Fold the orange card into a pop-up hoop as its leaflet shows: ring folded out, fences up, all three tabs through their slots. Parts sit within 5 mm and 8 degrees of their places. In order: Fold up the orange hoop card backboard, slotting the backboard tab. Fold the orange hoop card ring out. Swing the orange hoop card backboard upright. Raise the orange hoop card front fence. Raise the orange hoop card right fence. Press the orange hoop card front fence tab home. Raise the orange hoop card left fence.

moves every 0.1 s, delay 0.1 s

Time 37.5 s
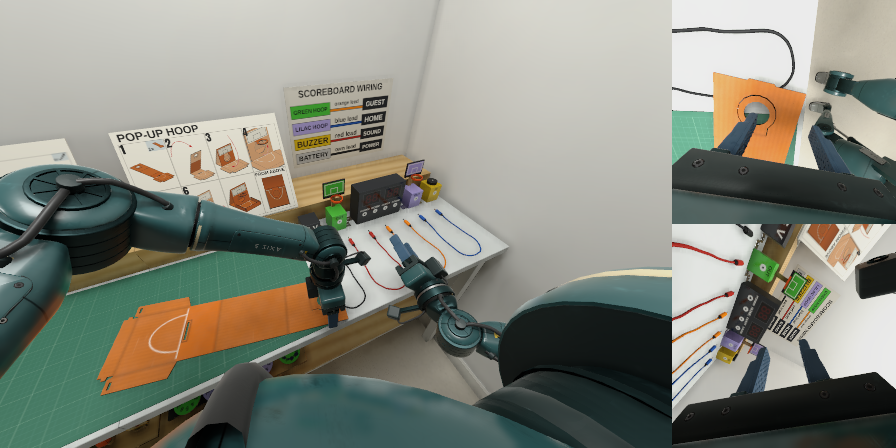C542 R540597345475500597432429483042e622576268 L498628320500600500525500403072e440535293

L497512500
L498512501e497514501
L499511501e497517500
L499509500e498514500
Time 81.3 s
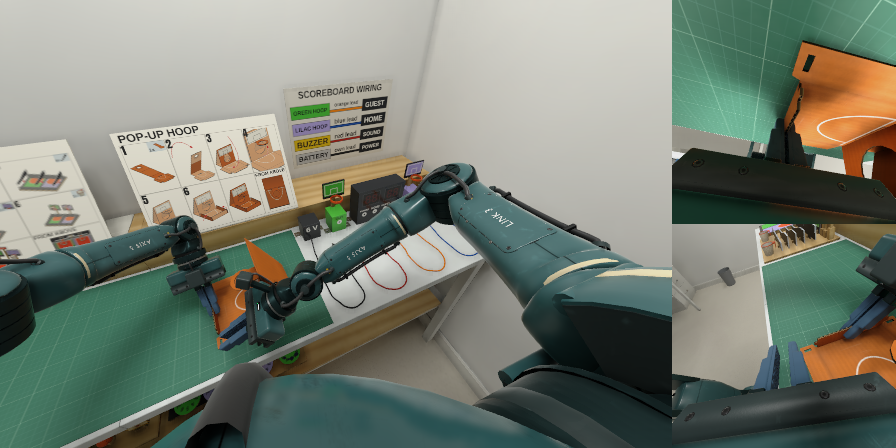C542 R446621296426558467459500591014e549551333 L426633319529582451587500550002e405557279

R495513497514490472500
R496514499515493471500
R497514500516496472500
R499513502517500473500e448486472
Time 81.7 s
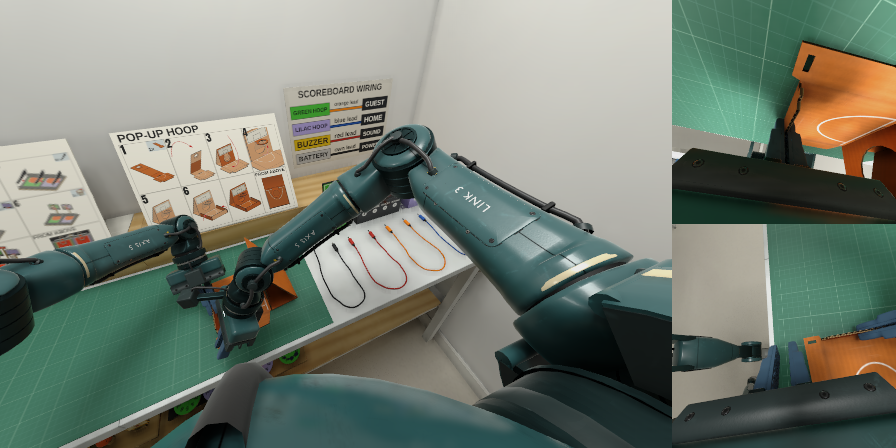C542 R444626295462589474446501584014e526536328 L427633319529582451587500550002e405557279

R500512503516503476500e459502475
R501510503512503482500e474512483
R501507503507503488500e484513489
R500504503503502494500e493508495
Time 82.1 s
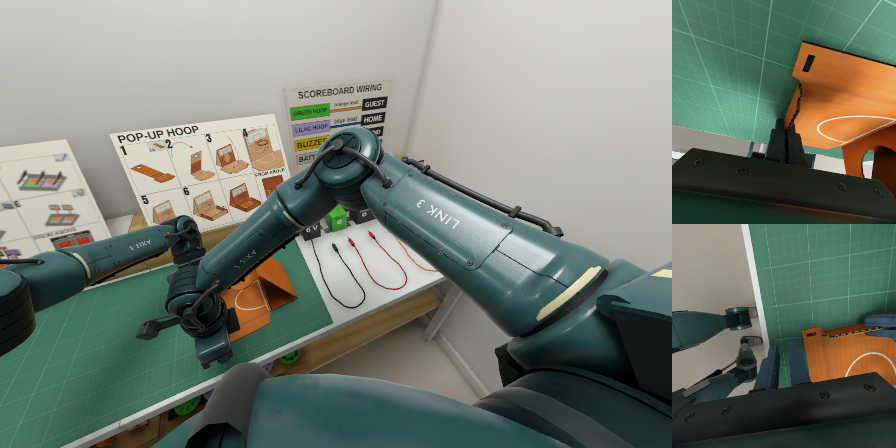C542 R444631296495600497448500585014e508536318 L427634319529582451587499550002e406557279

Re499502499
hold
hold
R500501501500500500500
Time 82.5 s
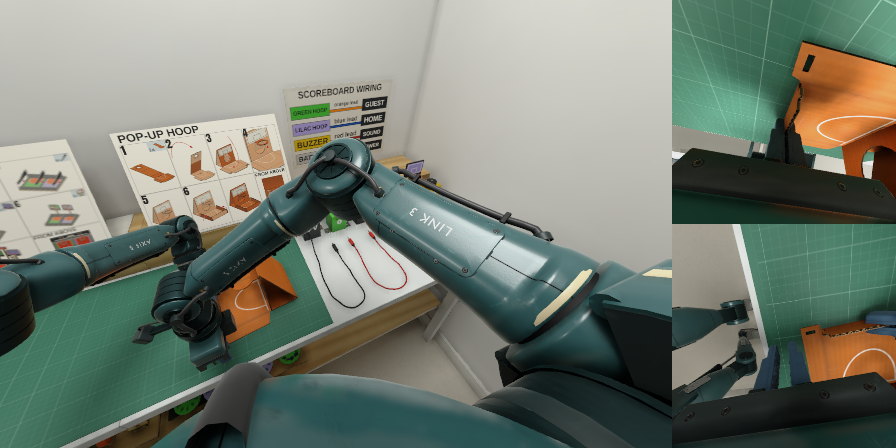C542 R445631296500600500450500586014e506537316 L427634319529582451587500550002e405557279

hold
R499503504500500500486
R500508507500499500500e503509503
R501511508e505515504
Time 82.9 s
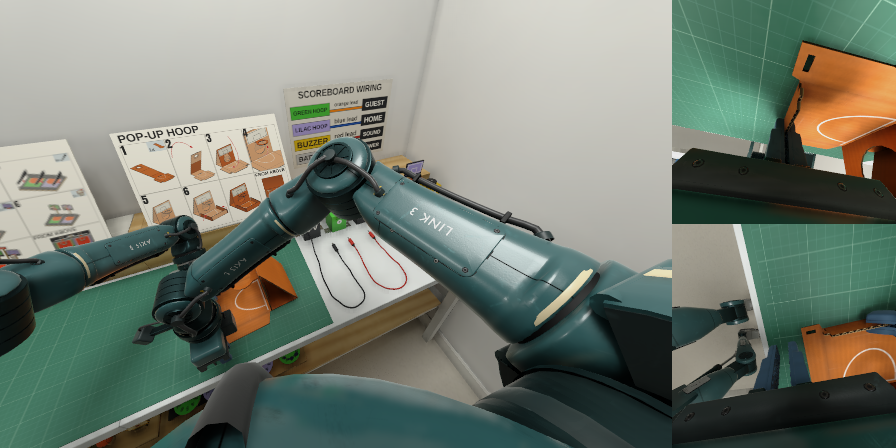C542 R445631297500600500450500586014e506537316 L427634319529582451587500550002e405557279

R501512508e504514503
R499511506e504513502
R499509504e502511501
R498506504e502511501
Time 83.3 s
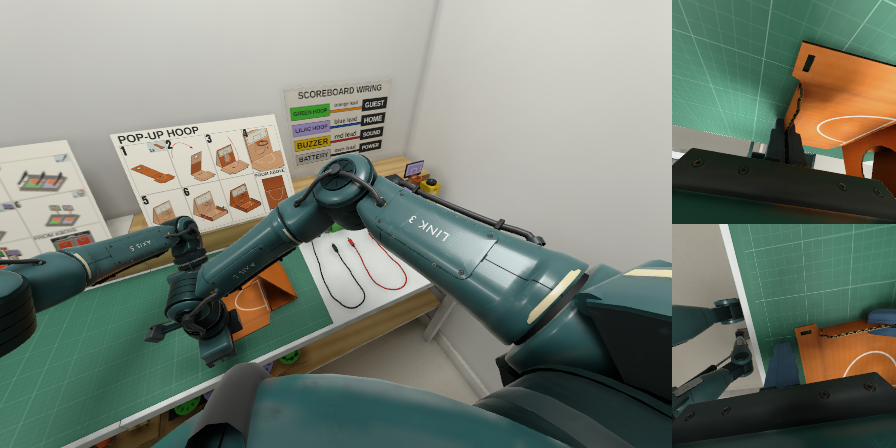C542 R445636299500600500449500586000e508544318 L427634319529582451587500550002e406557279

R497503506e502509501
R496503508500499500500e500509500
R495503509e499504499
R494503510e499503499
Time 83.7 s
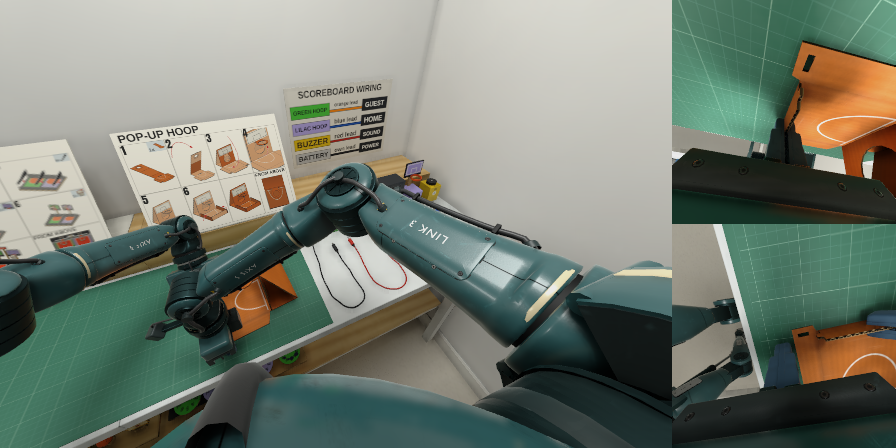C542 R444636300500600500448500586000e509547318 L426633319529582451587500550002e405557279

R494503510
R495501509
R495498509
R495494509
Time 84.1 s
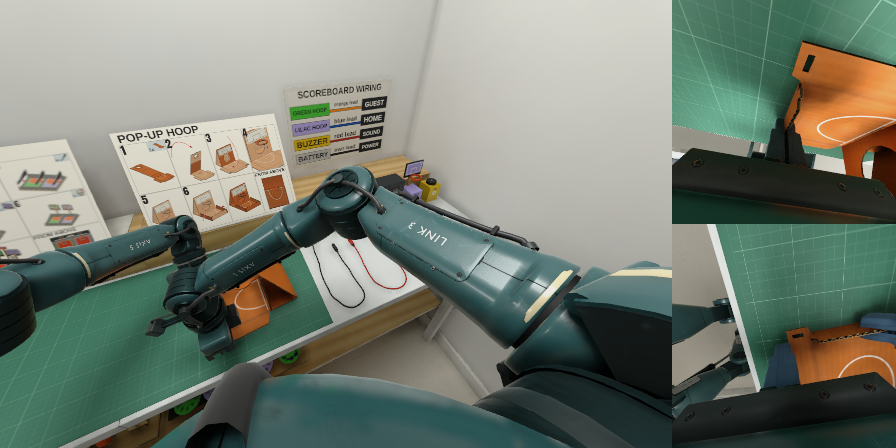C542 R444636302501600499448501585000e508548318 L426633319529582451586500550002e405557280

R494492509
R494492510
R494492510
R493492512
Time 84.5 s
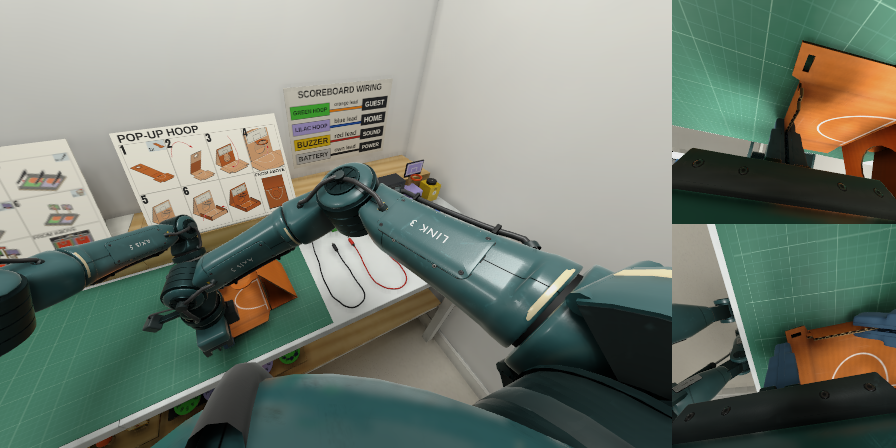C542 R443634303501600499448502585000e509546318 L426633320529582451586499550002e405557279

R492493513
R491496514
R492500514
R493503513
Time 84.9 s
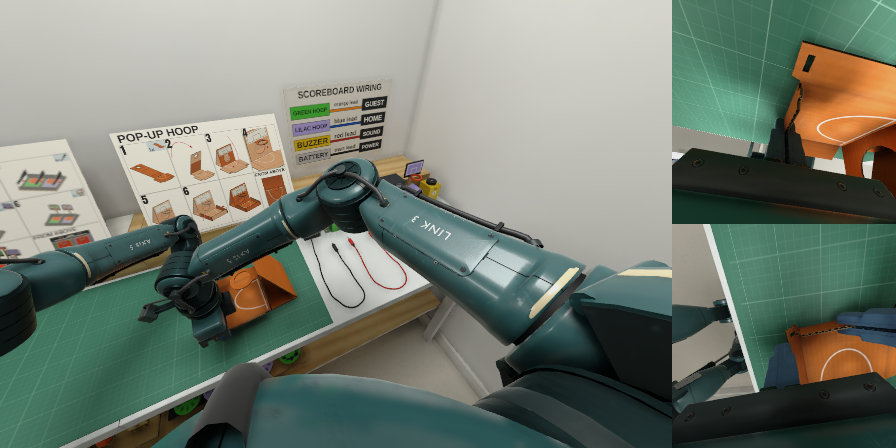C542 R441630306501600499448501586000e508545318 L426633320529582451586499550002e405557280

R495504509
R496499506
R498493503
R499487502
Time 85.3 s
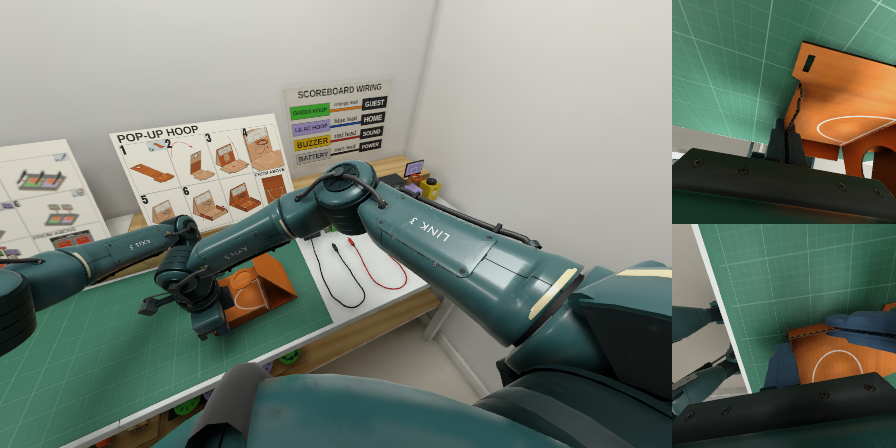C542 R440630308501600500448501585000e508545318 L426633320529582451586500550002e406557279

R499483501
R500488499
hold
R499500501
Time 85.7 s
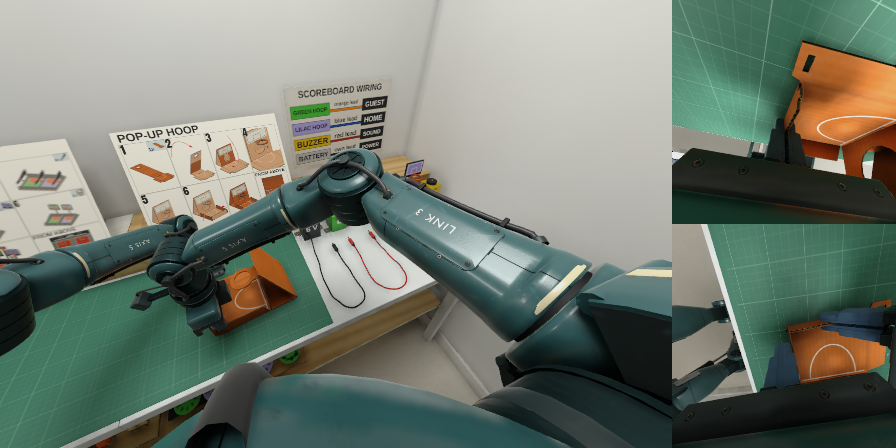C542 R440624308500600500448500585000e509541319 L426633319529582451586499550002e405557279

hold
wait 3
R498502501
hold
R499502502
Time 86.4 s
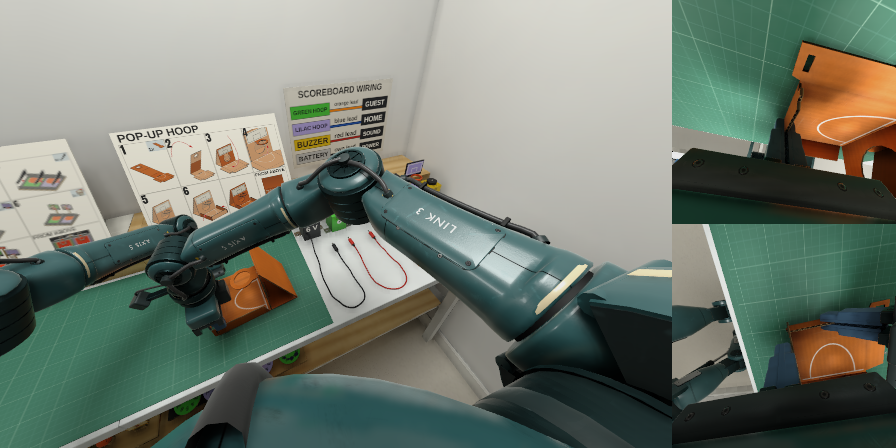C542 R440624308500600500448500585000e509541319 L426633319529582451586499550002e406557279

hold
hold
R499501501 L500507499499500500512
L500503499
L501501499
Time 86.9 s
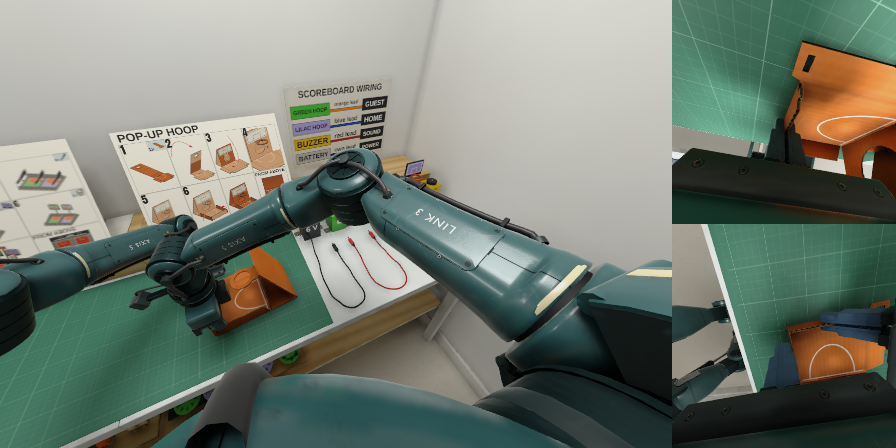C542 R440624308500600500448500585000e509541318 L426634319529582451586500550004e406557279

L502499499
L500496500
L498492502
R498501502502500501500 L497485504
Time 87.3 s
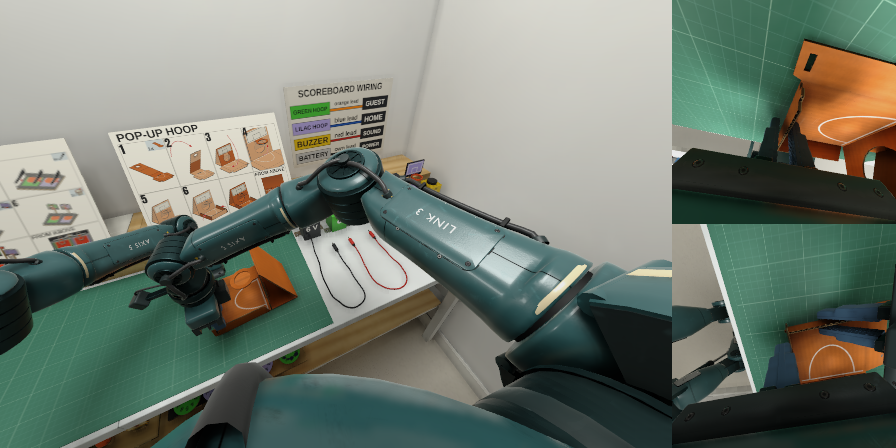C542 R440624308500600500448500585000e509541318 L427633319529582450586500550014e405556278

R497501504504500503500 L497480506500499501500
R494500507508500505500 L496481508501495503500
R491500510512501506500 L496486510501490505500
R488500512514500508500 L496493513502483507500
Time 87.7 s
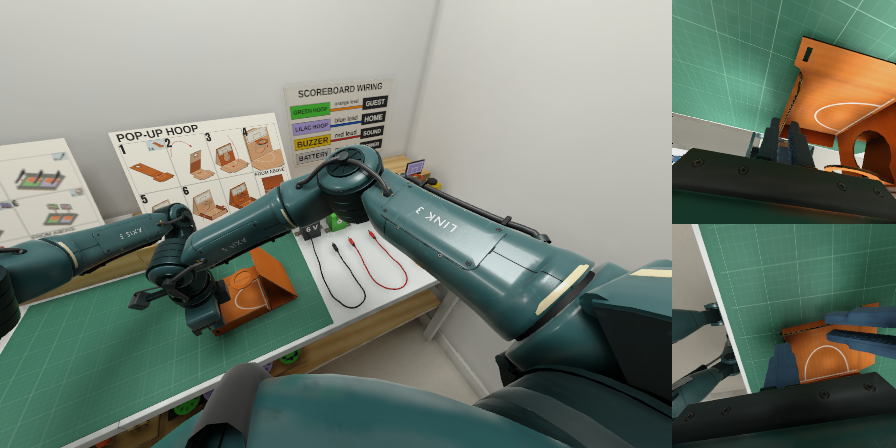C542 R438624309496600507448492585000e509540318 L425625321529583452585501553014e404552278

R488500513514500509500e497496498 L496498515502478509500
R489500514515501509500e498503499 L495501515502476510500
R489500514515500509500e498505499 L495502516503476510500
R488499514515500509500e499508499 L494502516503475511500e495496498
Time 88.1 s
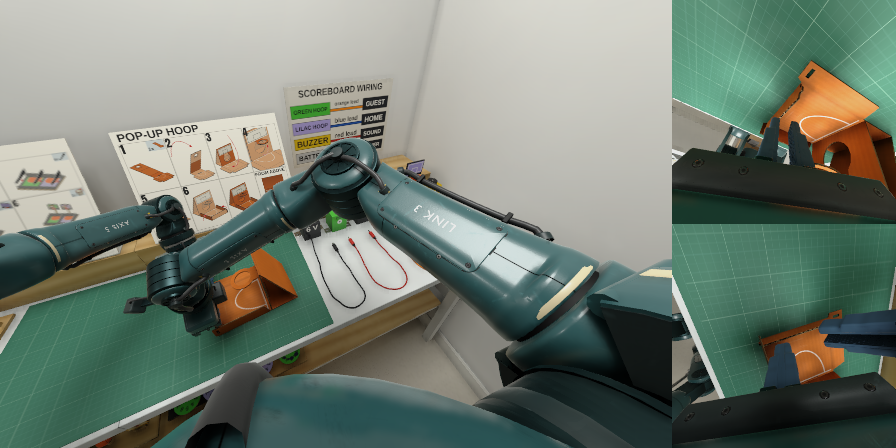C542 R433624315484595528451468581000e508538317 L424624327531588463564509576014e402549277

R488499513515500509500e499512499 L494501516503475511500e496488498
R489500512514500508500e499515499 L494502515503475511500e497488500
R491501511512500507500e500516499 L494502515503475511500
R493503508509500506500e500516499 L494502515503475511500
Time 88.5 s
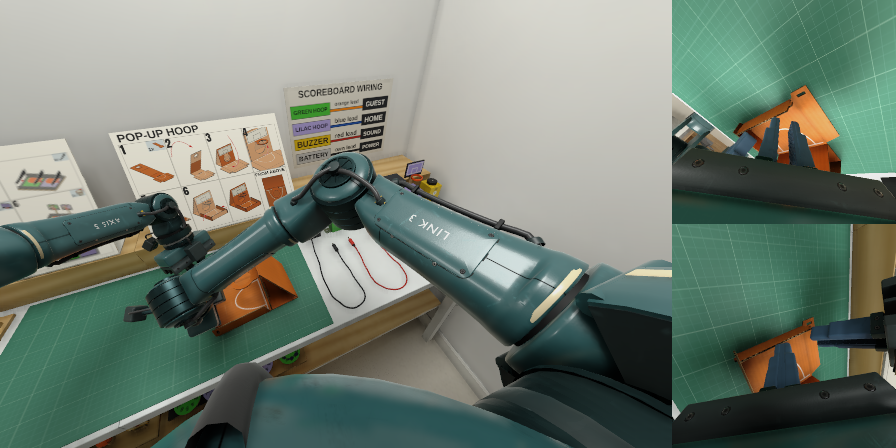C542 R428623321472583547456445571000e507543316 L421624334527594479530513595014e400545277

R497508505506500503500e499515498 L493501516503475511500
R499510503503501501500e498511497 L493501515502475511500
R500510501e500508498 L493501515503476511500
R501509500 L492502514503476511500
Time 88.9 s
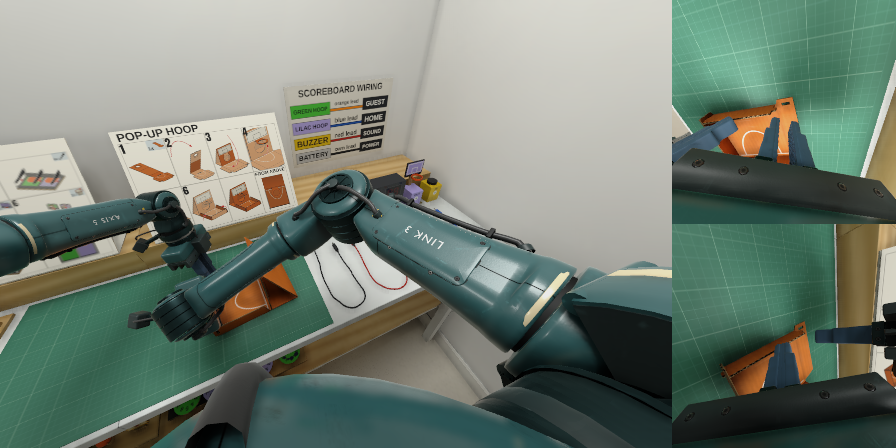C542 R426626323467577555460436565000e507549316 L418625341517598491490510599014e401541277

R501509500 L493503514503476510500
R502511500 L494508512502480508500
R502512501 L495513509501486506500
R502513501 L496516505501492504500
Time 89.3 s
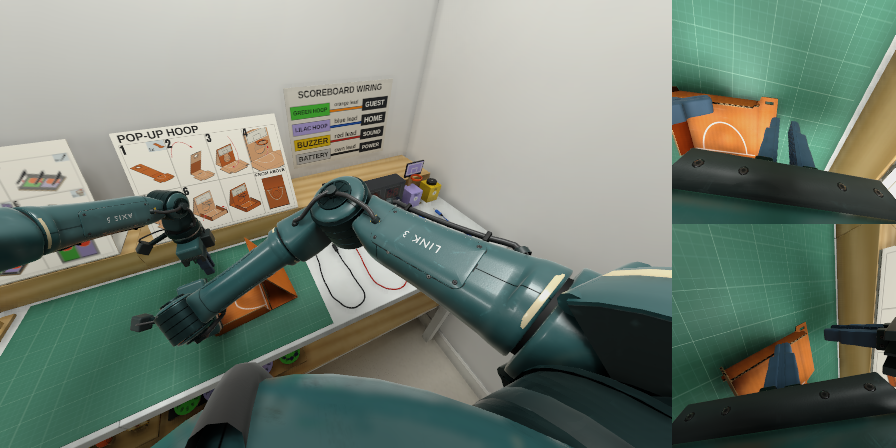C542 R426627323466575556461434565000e507551316 L415626347503600499457502590014e404540280

R502513501 L499513503
R502513501 L499509501500499500500
hold
hold
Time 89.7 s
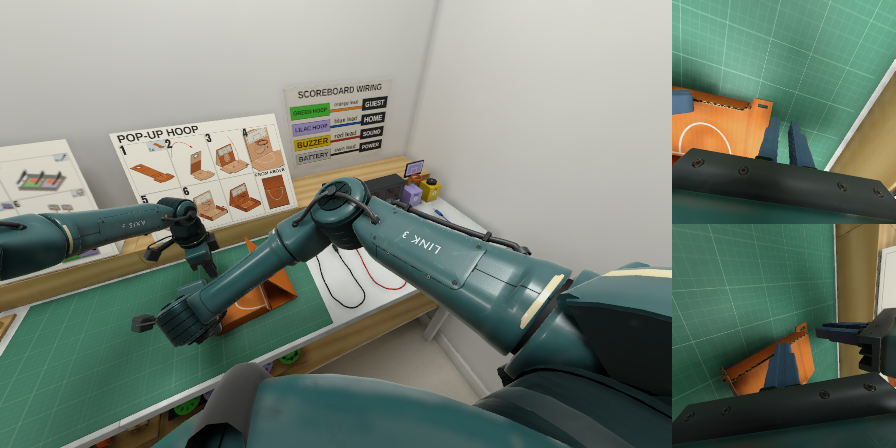C542 R425627323466575557461434564000e507551316 L414631348500600500450500586014e406543282

hold
R502514501 L500506500500500500486
L501511500
L501514500
L501514500
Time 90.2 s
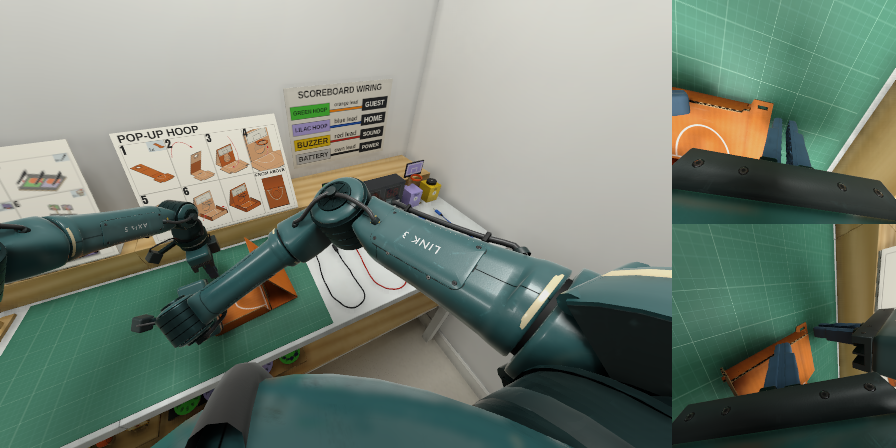C542 R425627323466575557461434564000e506551316 L414633348500600500450500586003e407544282

L501511499
L500509499
L501509497
L503509495
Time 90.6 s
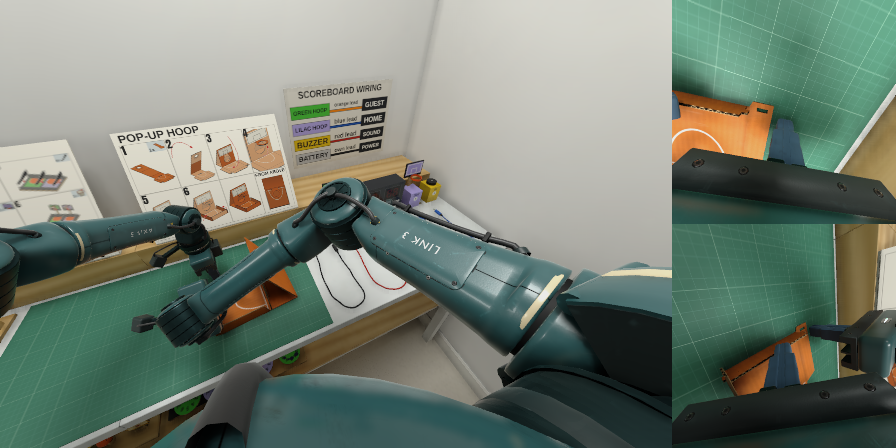C542 R425627324466575557461434564000e506551316 L415636348499600501450499586000e407546283

L504509492498499499500e495505497
L506509489e493506495
L507509488
L506508489
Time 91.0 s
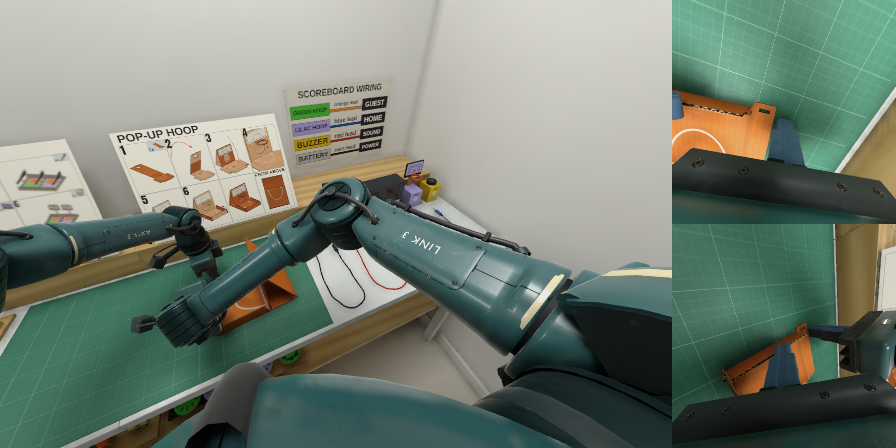C542 R425627323466575557461434564000e506551316 L415636347499600501449498586000e405546281

L505505491
L504501492
L505498492
L505497491
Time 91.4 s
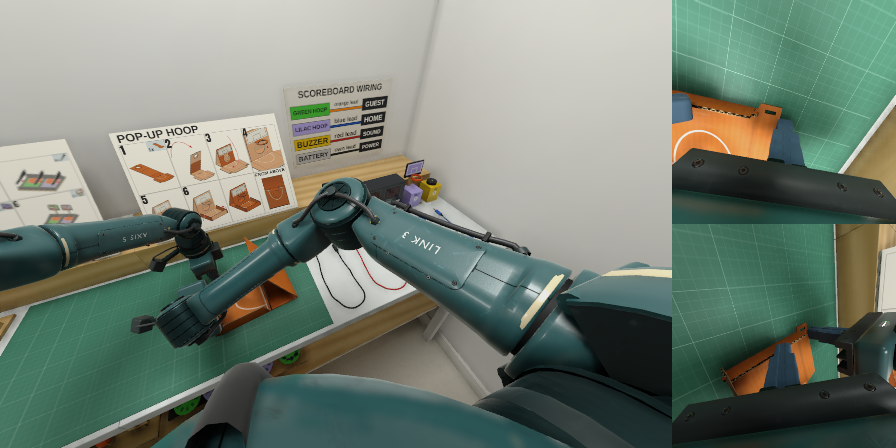C542 R425627323466575556461434564000e507551315 L416636345499600502449498586000e404545280

L505496491
L506495490
L507496488
L508498487
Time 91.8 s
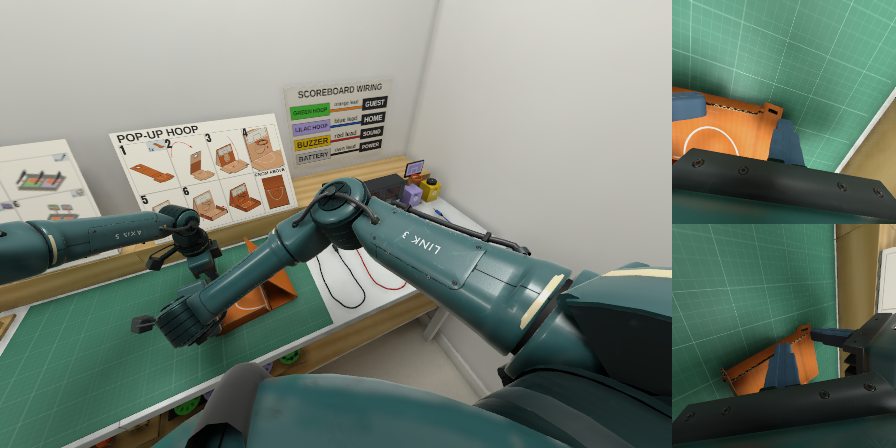C542 R425627323466575556461434564000e507551315 L417633344499600502449497586000e402542279

L508502486
L507505486
L506508489
L503504494
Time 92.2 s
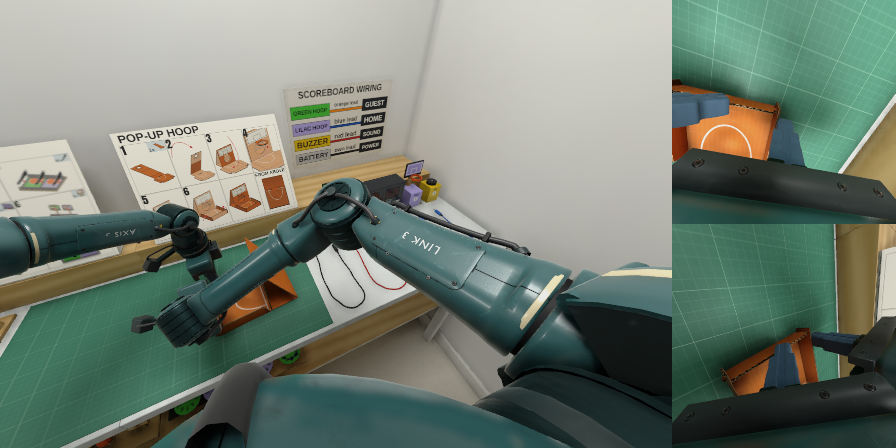C542 R425628323466575557461434564000e506551316 L419631340499600501449499586000e400539278

L502499496
R503513502 L501492498
R503508502 L500486500
R503500502 L500482501
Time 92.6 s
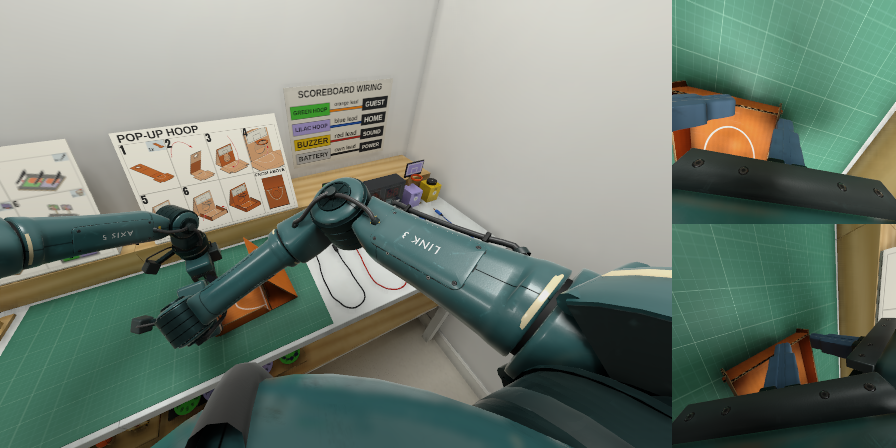C542 R426628323466575556461434564000e507551315 L420630339500600501449499586000e400538277

R502493502 L498485500
R502486502 L497489499
R500487501 L498493499
R500495499 L499498499
